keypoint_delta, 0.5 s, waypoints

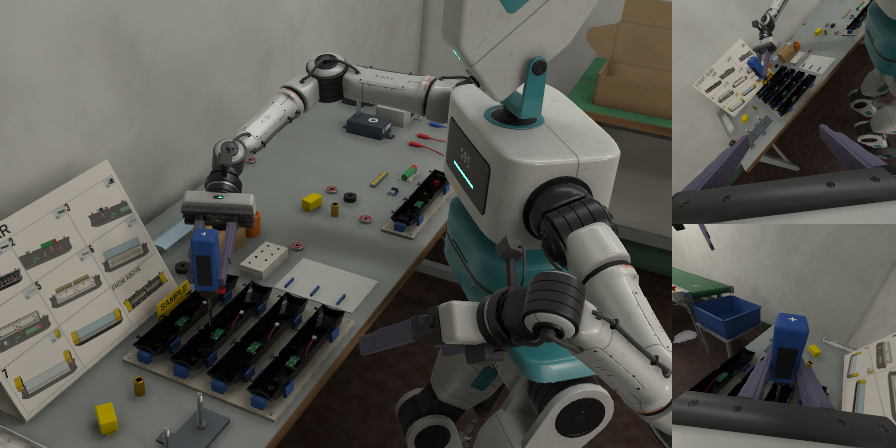R -205 846 1212, -7 44 -90, -100 1 8, 42. L 117 721 880, -53 67 53, 84 34 41, 128. Base. Camera 1009, 1 52 86, 100 -3 0

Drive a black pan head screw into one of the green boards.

R501506500489500500509500499 L499500500 B500500500
